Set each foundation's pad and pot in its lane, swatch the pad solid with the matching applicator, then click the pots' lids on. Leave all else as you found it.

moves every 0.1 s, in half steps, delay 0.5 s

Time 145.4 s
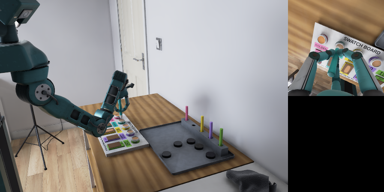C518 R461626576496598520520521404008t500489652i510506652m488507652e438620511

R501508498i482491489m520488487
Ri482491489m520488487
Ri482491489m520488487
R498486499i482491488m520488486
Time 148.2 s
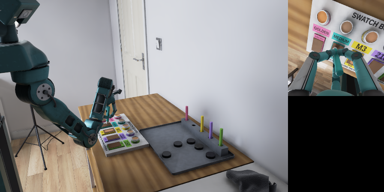C518 R444631568495598520520521404007t500489652i510506652m489507652e427630505

R466500487t499516491i479491486m524485482
R480492491t499518489i476490484m527483479
R491484496t499517490i478491486m525484481
R497472501t499513493i482494490m521486485
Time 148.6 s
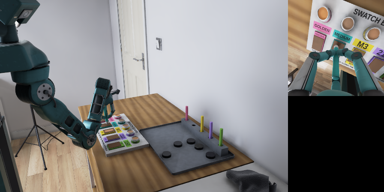C518 R439631565496598521520521404007t500489652i509505651m488507652e424631503

R497470501t499513493i482494490m521486485
R500476500t499513493i482494490m521486485
R500486500t499513493i482494490m521486485
Rt499513493i482494490m521486485
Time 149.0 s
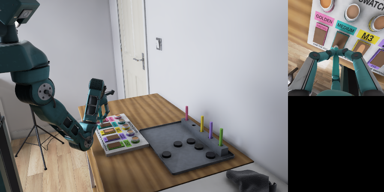C518 R434629563496598520520521404007t500489652i509505651m488507652e422632503

Rt499513493i482494490m521486485
Rt499513493i482494490m521486485
Rt499513493i482494490m521486485
R503500499t499513493i482494490m522486485
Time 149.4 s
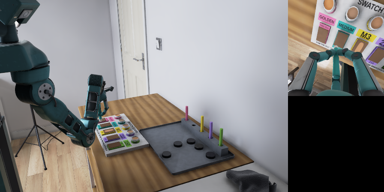C518 R434625563496598520520521404007t500489652i510506652m488507652e424629507

R510500502t499513493i482494490m522486485
R523500506t499513493i482494490m522486484
R544500514t499513493i482494490m522486484
R561500520t499513493i482494490m522486484
R571500522t499513493i482494490m522486484
R575502524t499513493i482494490m522486484
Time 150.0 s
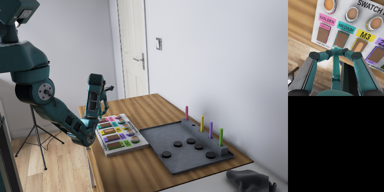C518 R434624564496598520520521404008t500489652i510506652m488507652e424629507

R575502524t499513493i482494490m522486484
R571504522t499514493i481494489m523485483
R552516515t499516491i479492487m525484481
R529528509t499514493i481494489m523485483
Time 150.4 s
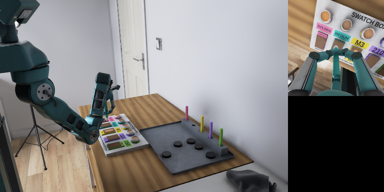C518 R444625567495598520520521404007t500489652i510506652m488507652e428627508

R510526502t499513493i483495490m522485484
R502514501t499513493i483495490m522485484
R500508500t499513493i483495490m522485484
R500506500t499515492i480493489m524484482
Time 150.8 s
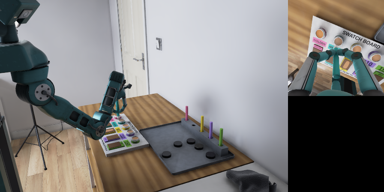C518 R459626571495598520520521404007t500489652i510506652m488507652e436622509

R496492498t499517490i478492486m526483479
R490480498t499519489i475490484m529482477
R467482489t499516491i478492487m526483480
R444496478t499513494i483495491m520486486
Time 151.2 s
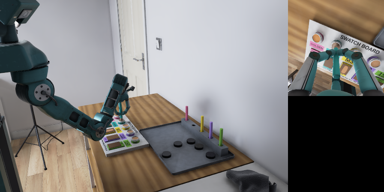C518 R462629572496598521520521404008t500489652i510506652m488507652e437623508

R434512476t499513494i483495491m520486486
R439522479t499513493i483495491m522485484
R460524486t499513493i483495491m522485484
R477520492t499513493i483495491m522485484
